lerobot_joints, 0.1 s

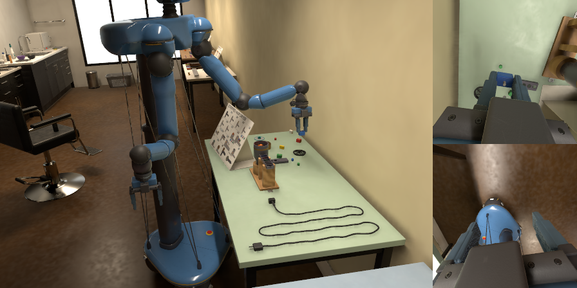R joints 80 -6 117 0 -111 -25, 135 -520 138, 0 0 -100, -82 -58 0, 94. L joints 3 33 80 7 -109 -60, 634 216 233, 8 -12 -99, -86 -50 -1, 29. Torso joints 783. Base. Camera 856 -1459 886, -36 84 -40, 93 37 -5
{"right_j1.pos": 79.7, "right_j2.pos": -5.8, "right_j3.pos": 116.9, "right_j4.pos": -0.1, "right_j5.pos": -111.2, "right_j6.pos": -24.9, "right_grip.pos": 100, "left_j1.pos": 2.8, "left_j2.pos": 33.3, "left_j3.pos": 79.7, "left_j4.pos": 7.2, "left_j5.pos": -108.6, "left_j6.pos": -60.0, "left_grip.pos": 31, "t1.pos": 782.5, "forward.pos": 0.0, "left.pos": 0.0, "turn_left.pos": 0.0}

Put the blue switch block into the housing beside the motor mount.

{"right_j1.pos": 79.8, "right_j2.pos": -5.8, "right_j3.pos": 116.9, "right_j4.pos": -0.1, "right_j5.pos": -111.2, "right_j6.pos": -25.0, "right_grip.pos": 100, "left_j1.pos": -3.2, "left_j2.pos": 32.0, "left_j3.pos": 82.8, "left_j4.pos": 7.4, "left_j5.pos": -109.3, "left_j6.pos": -54.3, "left_grip.pos": 0, "t1.pos": 782.5, "forward.pos": 0.0, "left.pos": 0.0, "turn_left.pos": 0.0}
